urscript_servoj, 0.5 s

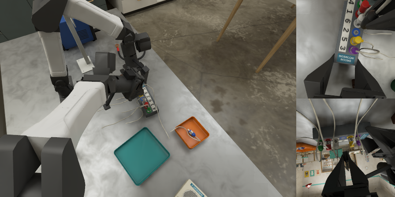R joints 63 25 93 22 132 37, 364 98 93, 81 13 -57, -17 99 -1, 13. L joints 4 17 113 48 68 95, 383 172 28, -1 -38 -92, -100 -1 1, 60. Camera 260 -237 606, 20 49 -85, 92 -39 -1
servoj([1.1055, 0.4405, 1.6145, 0.3856, 2.2985, 0.6511]) # right
rq_move(211) # right
servoj([0.0690, 0.3049, 1.9758, 0.8434, 1.1789, 1.6518]) # left
rq_move(52) # left

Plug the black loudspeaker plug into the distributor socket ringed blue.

servoj([1.0997, 0.4179, 1.7595, 0.2094, 2.2671, 0.5766]) # right
rq_move(245) # right
rq_move(86) # left
